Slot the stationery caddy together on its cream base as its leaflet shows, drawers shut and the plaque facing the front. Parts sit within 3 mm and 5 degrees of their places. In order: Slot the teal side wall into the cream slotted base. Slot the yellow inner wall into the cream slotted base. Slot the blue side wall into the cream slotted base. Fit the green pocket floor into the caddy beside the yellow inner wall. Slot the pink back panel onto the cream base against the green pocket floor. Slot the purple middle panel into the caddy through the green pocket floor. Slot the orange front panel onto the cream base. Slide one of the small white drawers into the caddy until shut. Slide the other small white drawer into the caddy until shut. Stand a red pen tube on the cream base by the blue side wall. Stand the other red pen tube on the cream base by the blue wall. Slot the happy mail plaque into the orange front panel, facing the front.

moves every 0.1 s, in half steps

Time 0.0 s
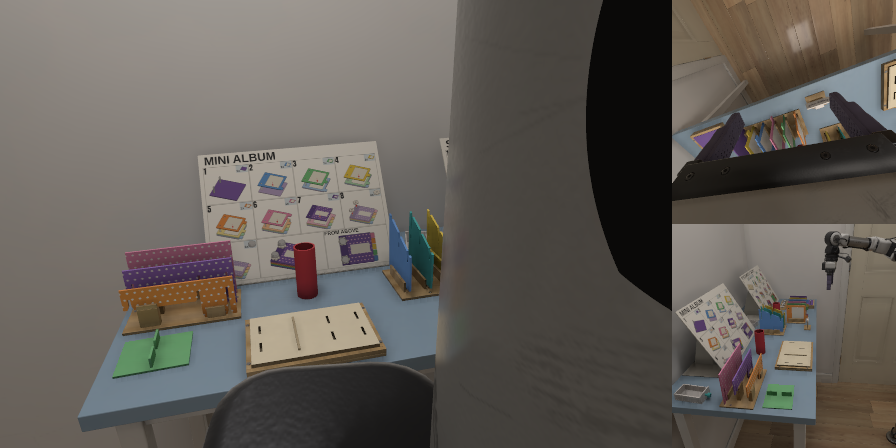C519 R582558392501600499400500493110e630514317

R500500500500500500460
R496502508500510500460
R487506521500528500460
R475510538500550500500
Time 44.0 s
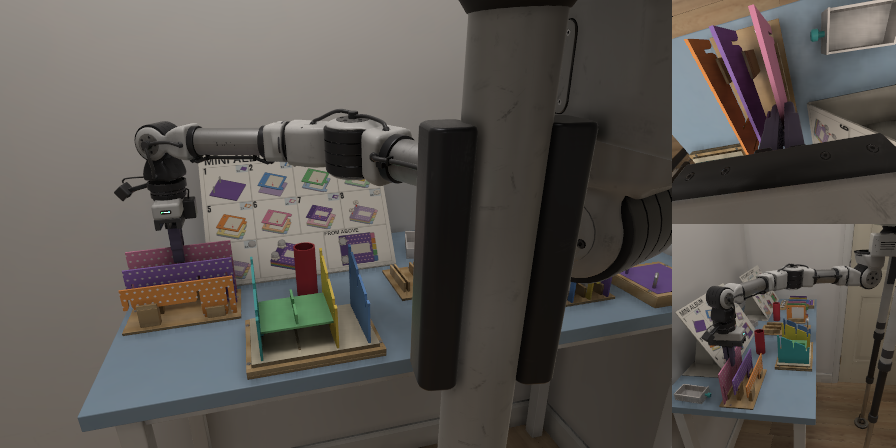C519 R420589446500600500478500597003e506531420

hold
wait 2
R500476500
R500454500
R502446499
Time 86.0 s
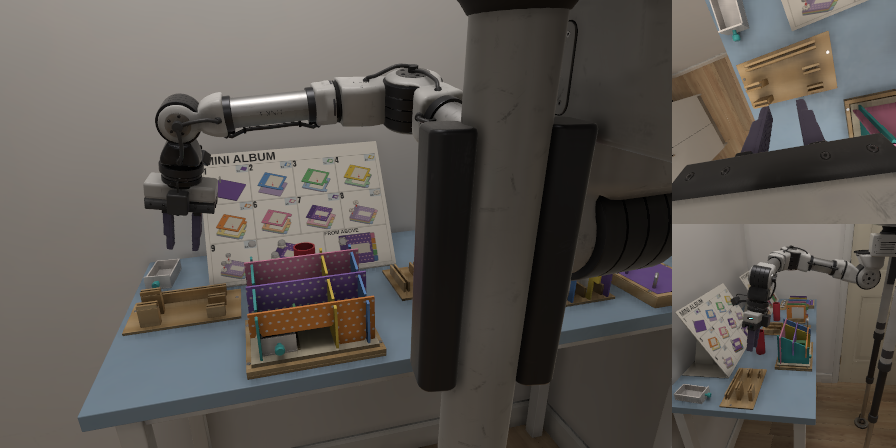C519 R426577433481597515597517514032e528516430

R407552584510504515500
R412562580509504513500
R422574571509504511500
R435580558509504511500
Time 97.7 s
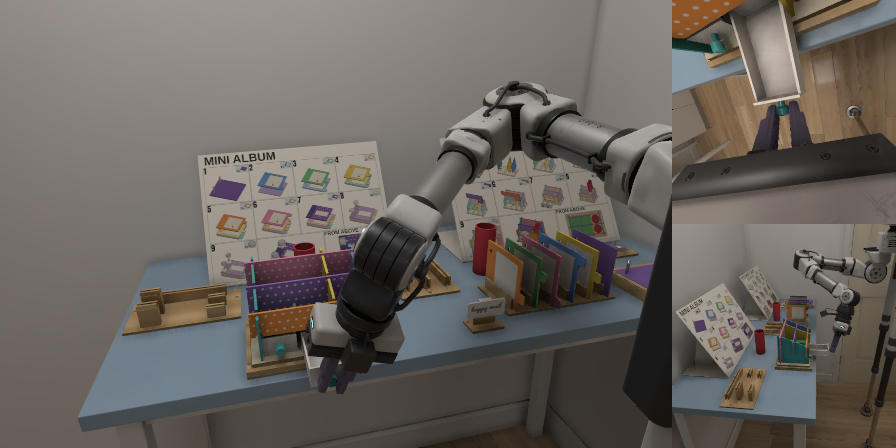C519 R495604373467592520594529519014e571523426

R487500557e532488505
R484500566
R485500568
R488500561
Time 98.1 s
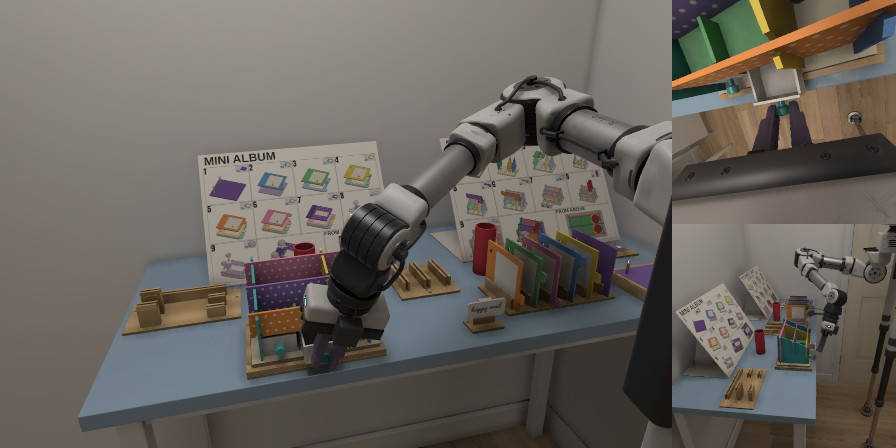C519 R492604384468593519594529519014e578521428

R489500548
R492500534
R495500518
hold
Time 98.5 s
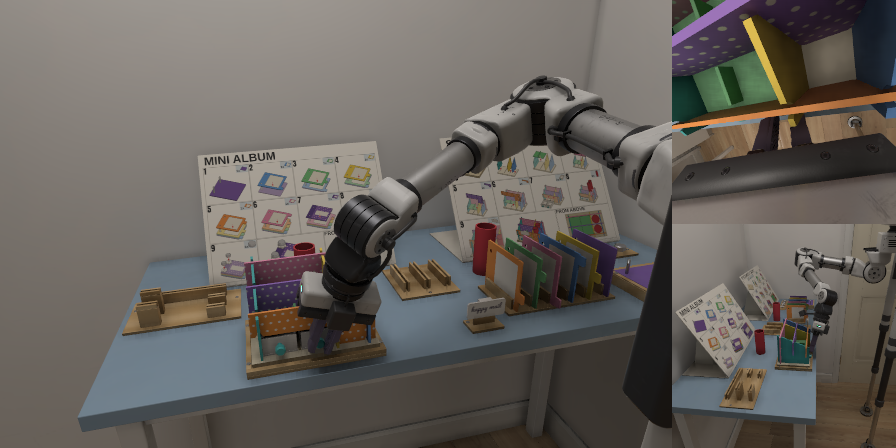C519 R490605393468593519594528519014e581521428

hold
R499498506
R498498508
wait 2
R498500508503502501510
hold
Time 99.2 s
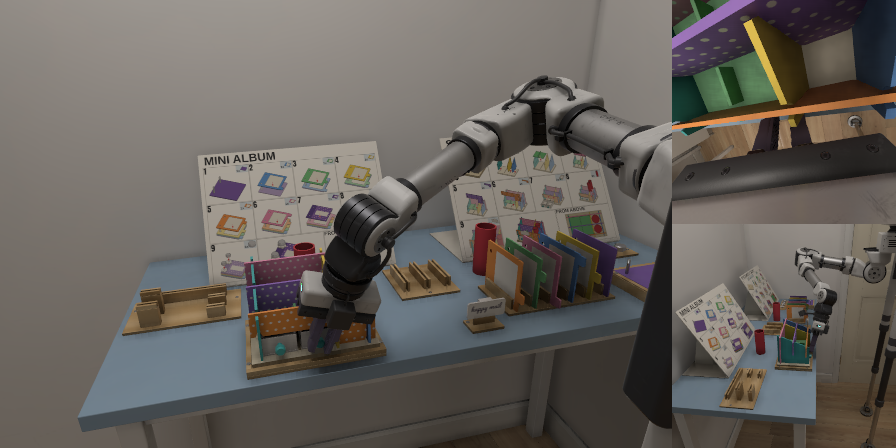C519 R490604393468593519594529519014e581521428

hold
hold
hold
R501502504501500502500
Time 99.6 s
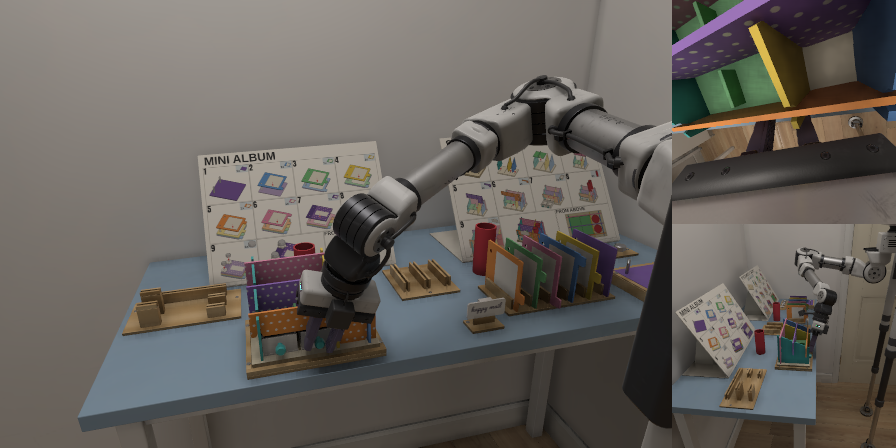C519 R490604394468593519594529519024e581521428

hold
hold
R509478499
R516452494e518462495
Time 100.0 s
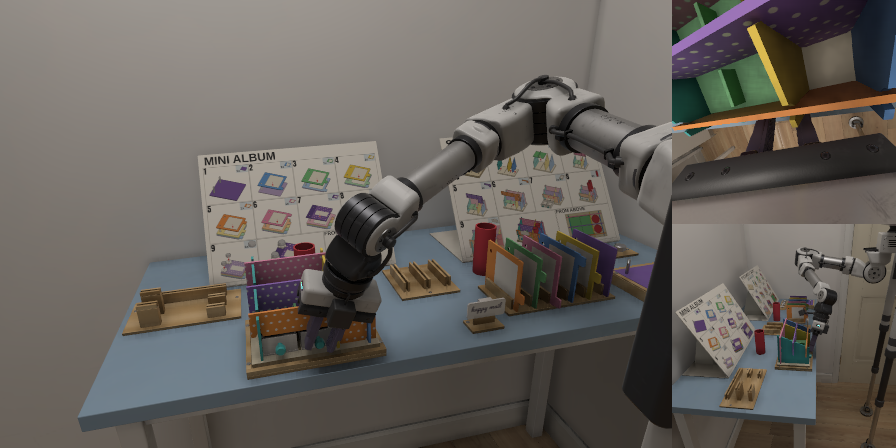C519 R490603394467592520594529519024e583520428

R513418491
R509400492
R507414496
R506436501499498498506
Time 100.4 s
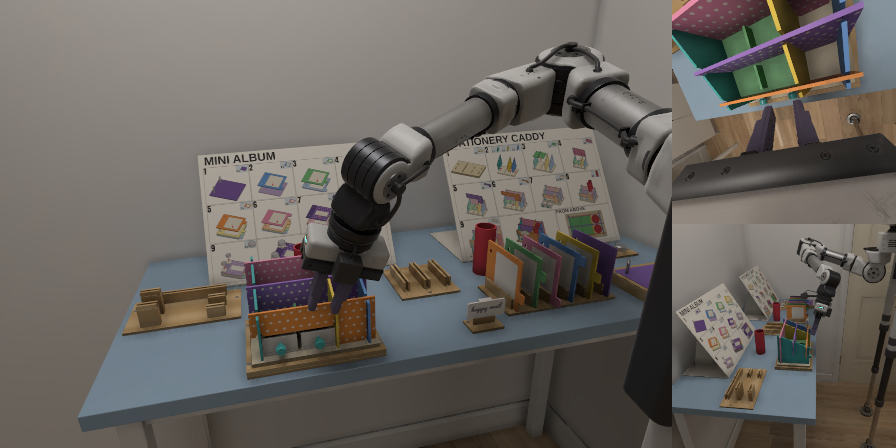C519 R493584393467592520594529519024e588509426

R514442514e531500499
R532442529498500497500e550514503
R558454555494500492500e581508499
R582466575495498489500e604504491
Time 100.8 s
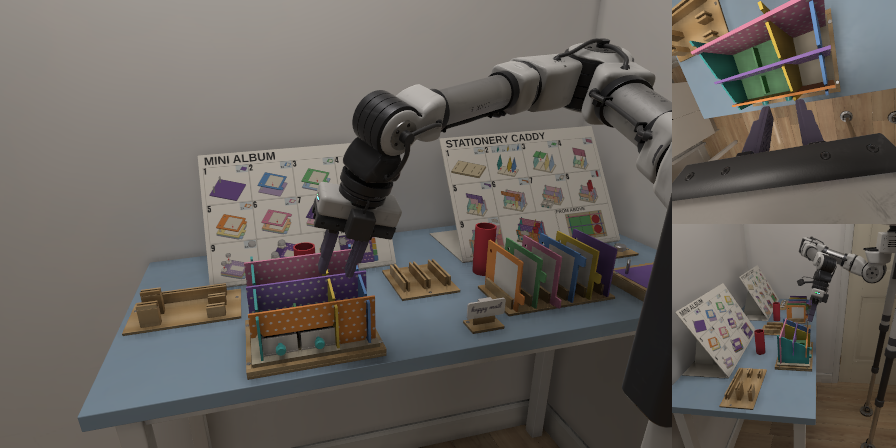C519 R500572400470594518595526519030e600509426

R593480585495498489500
R596492590492498488500
R597500591494498487500
R598506589494498487500
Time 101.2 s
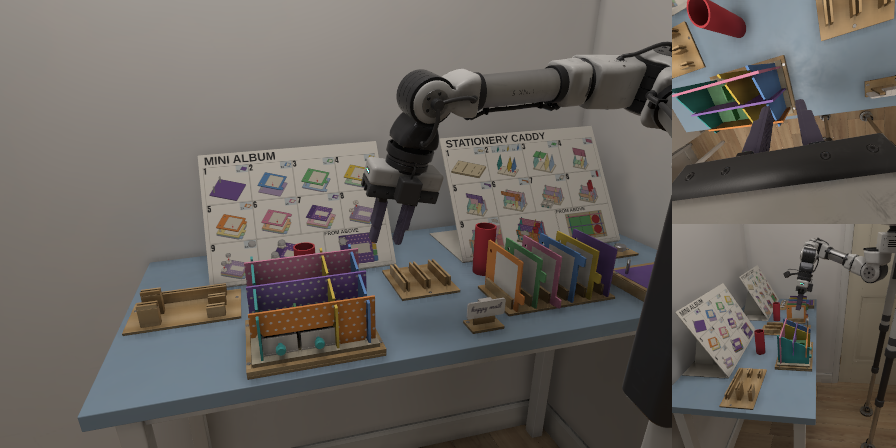C519 R521570419478597513596519520030e623512421

R598510589494500487500
R596514590494500487500
R596516590494498487500
R596518590494498487500
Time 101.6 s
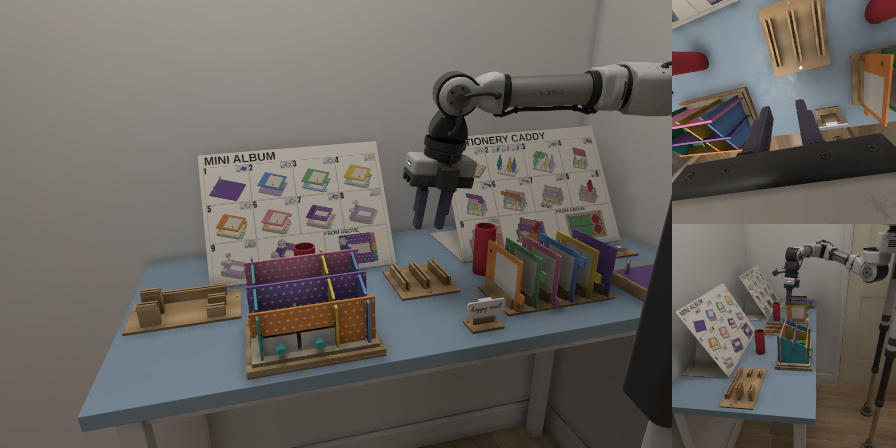C519 R542573438487599507597511520030e638516415

R598522589494498487500
R598524589495498489500
R594526586495498489500
R584528579495500489500
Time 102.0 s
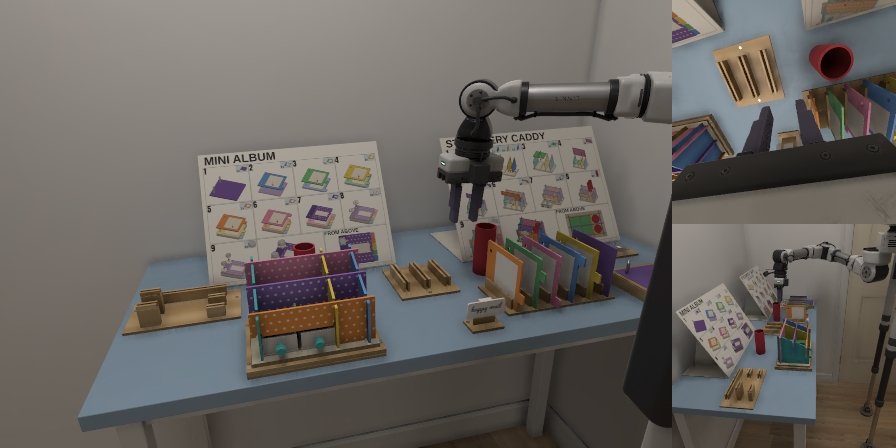C519 R563578458495600502598504521030e644520412

R563526559496500491500
R540520538
R517512518501500497500
R503504505
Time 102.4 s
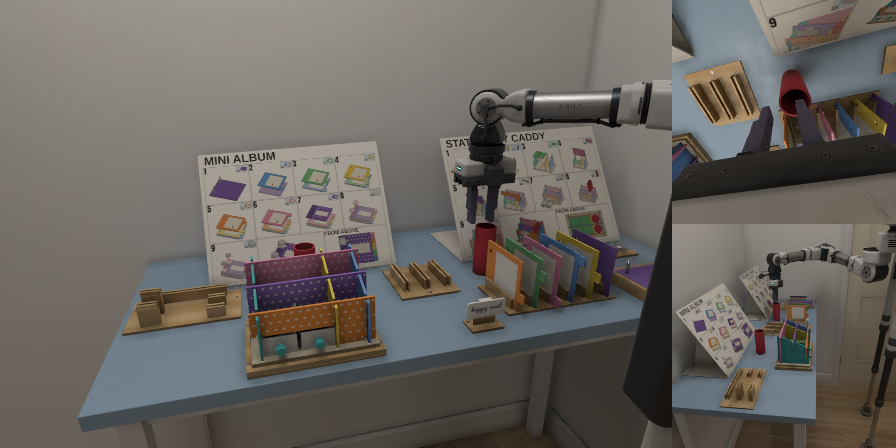C519 R573582467499600499598501521030e645522412

hold
hold
hold
R499508498
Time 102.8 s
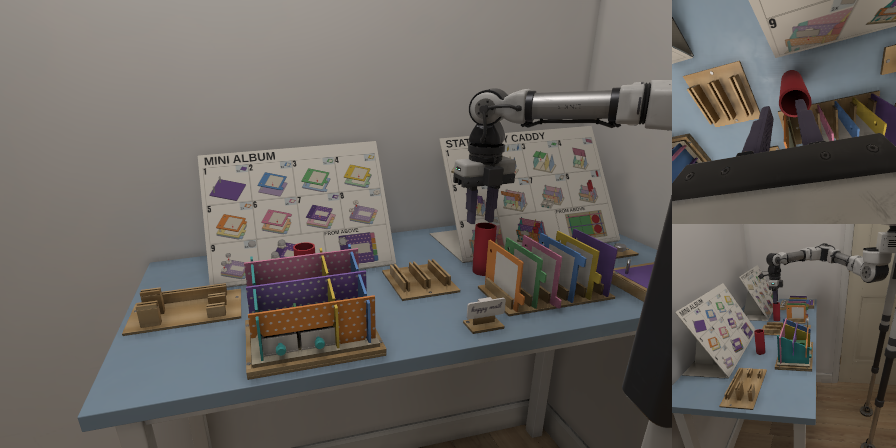C519 R573582467500600500598500521030e645522412

R498518497
R496524498
R497524499
R499514498
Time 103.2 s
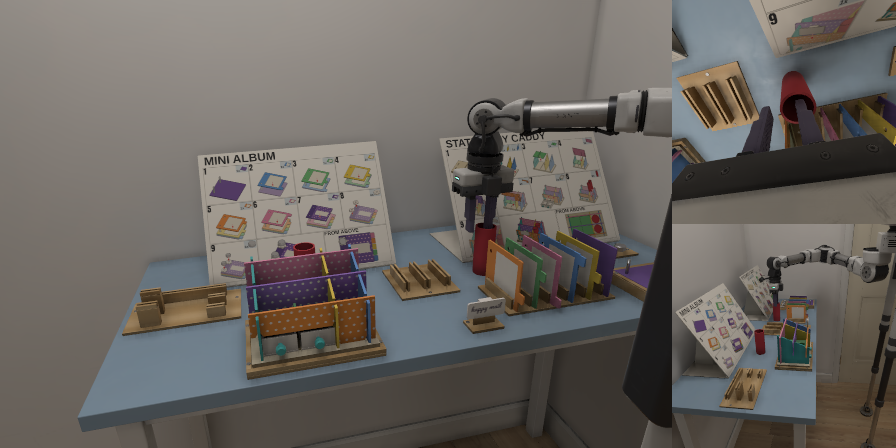C519 R572587466500600500598500521030e645524412

R500504500
hold
R500500500500500500470
hold
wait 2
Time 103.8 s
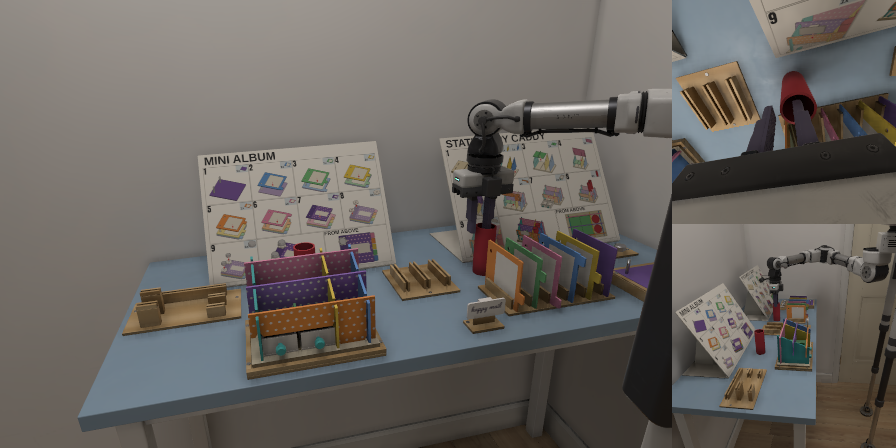C519 R572587466500600500598500521016e645524412

hold
hold
hold
hold
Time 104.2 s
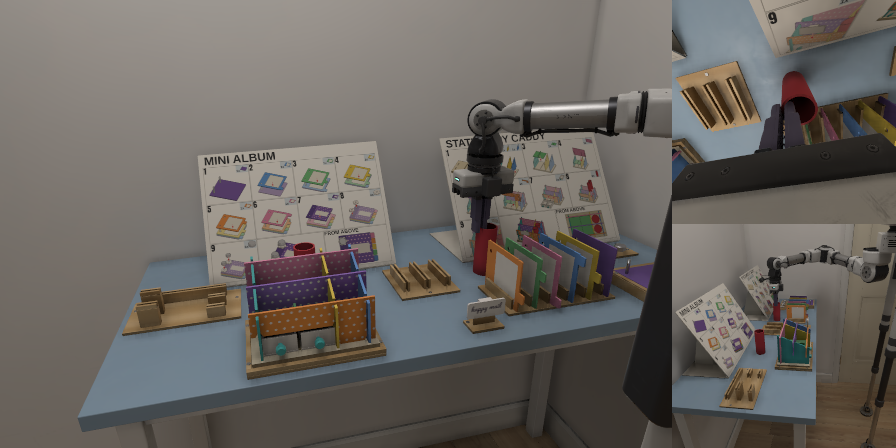C519 R572587466500600500598500521004e645524412

R500486500
R497468499500498500500
R490448492500492500500e494484502
R476436482500486500500
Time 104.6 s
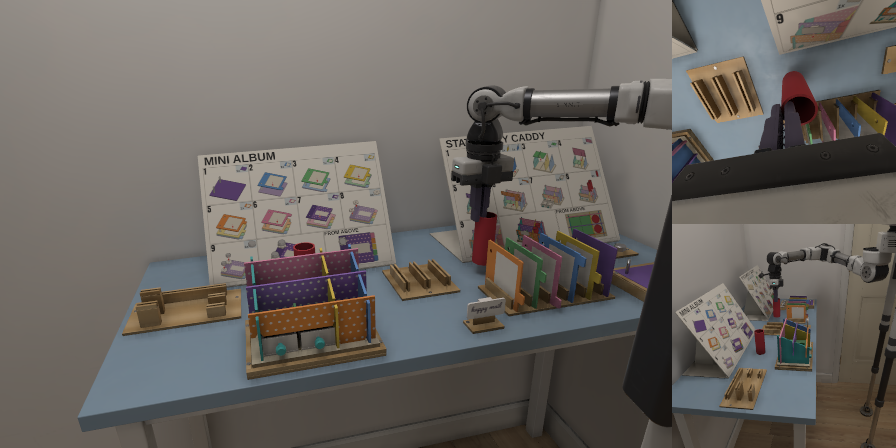C519 R571579465500600500597500525004e644521412

R454426468500472500500
R435422452499460498500
R421426442501452497500
R414434440500448500500
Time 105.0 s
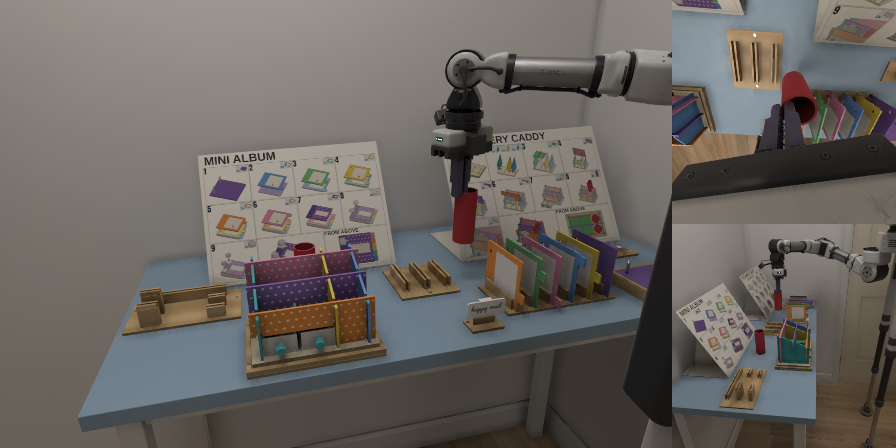C519 R556563454501600500584499554004e638513415

R412444436500444500500
R410450433500442500500
R407454432500442500500
R406458431497442499500
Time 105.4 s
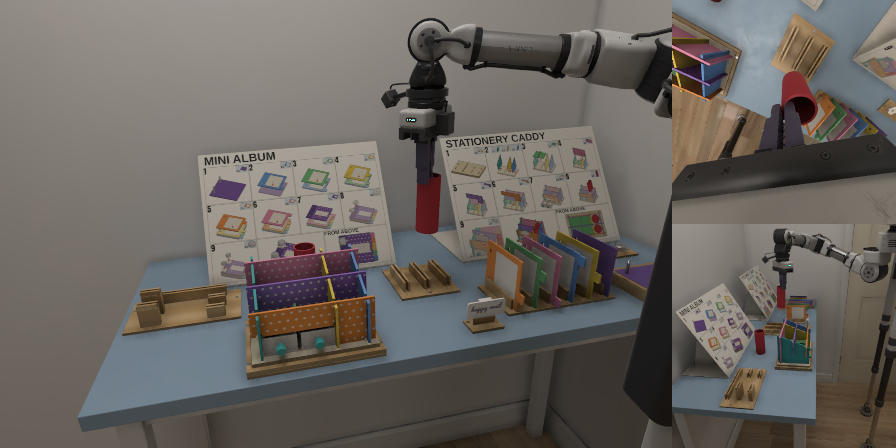C519 R539553442501600501558499581004e624508419

R404464432499442498500
R404470432500440500500
R403476430500440500500
R403480430498440501500
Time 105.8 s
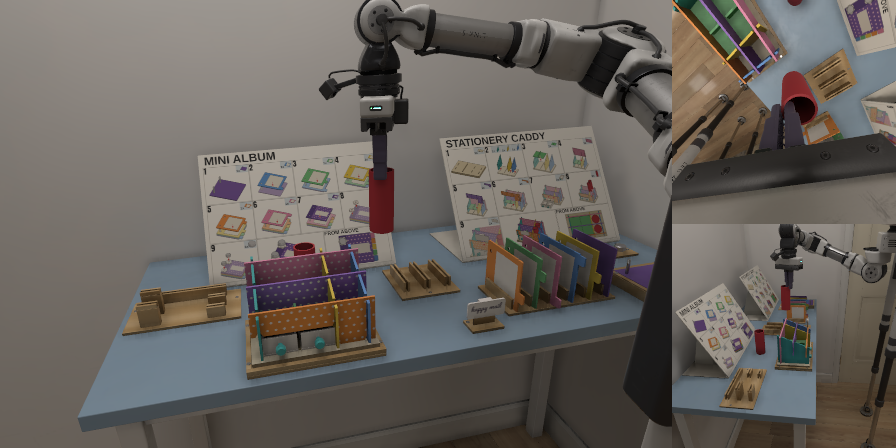C519 R515545425502600501511499599004e605505424

R408492434500444500500
R421506442500452500500
R446520462500466500500
R472526480499482503500
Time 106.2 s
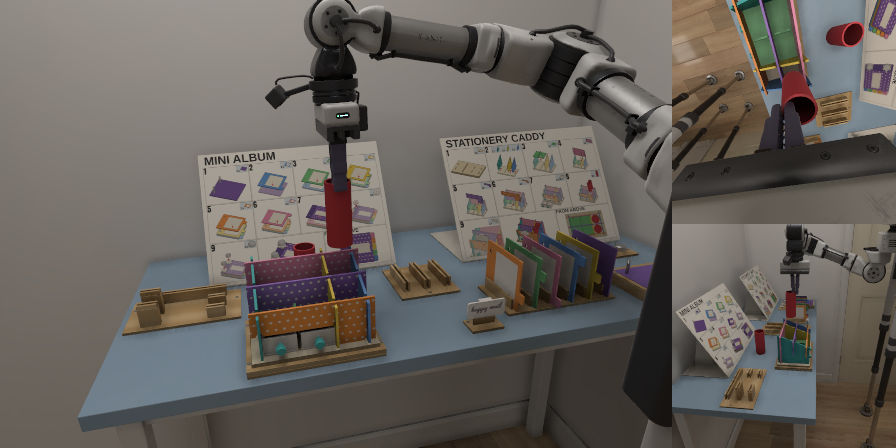C519 R501547415502600501481500598004e587506425

R491518494499494503500
hold
R499502498
hold
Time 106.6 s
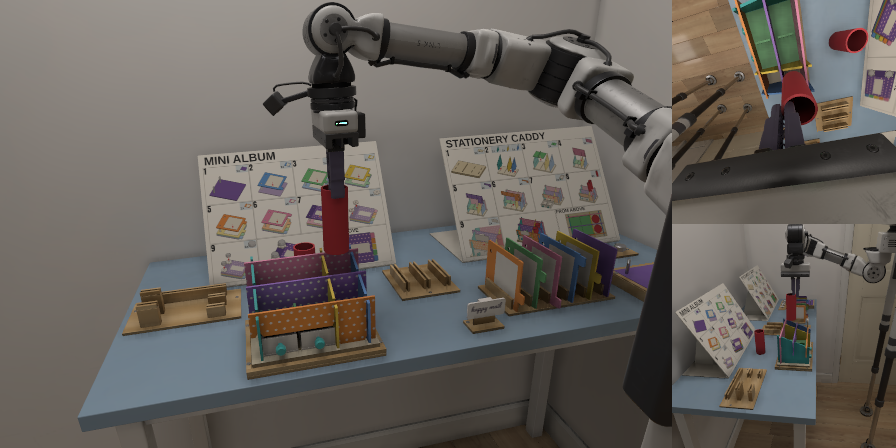C519 R499549414501600501478500598004e587507425

R500500500
hold
R502502503499500498500
R506508506
R506512506501500497500
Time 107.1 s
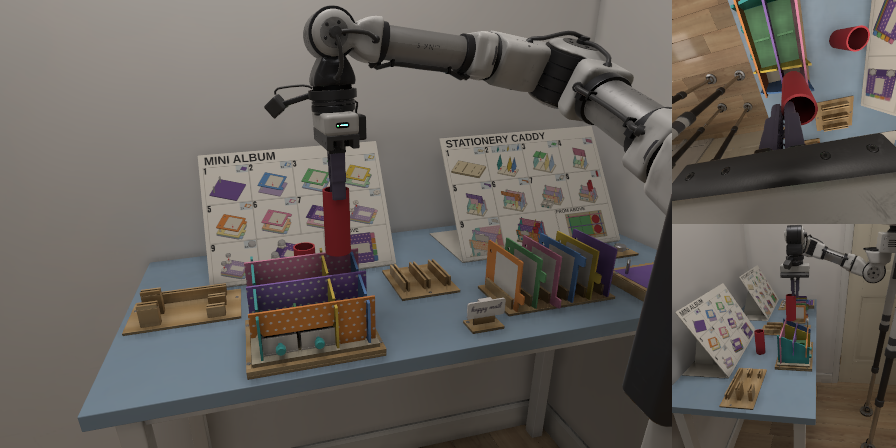C519 R500550415502600500478500598004e587508425

R505512504
R501514502
R500516500
R498518501
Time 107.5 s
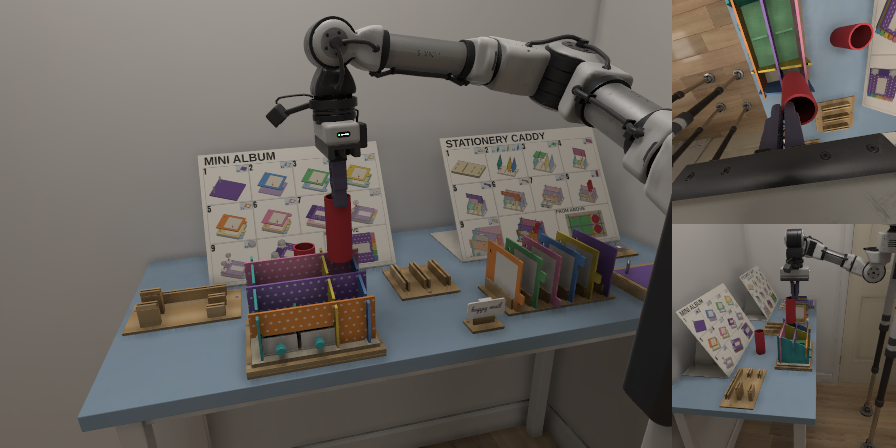C519 R500554415503600501478500598004e587509426

R501520504
R501520504
R499518503
R500518500
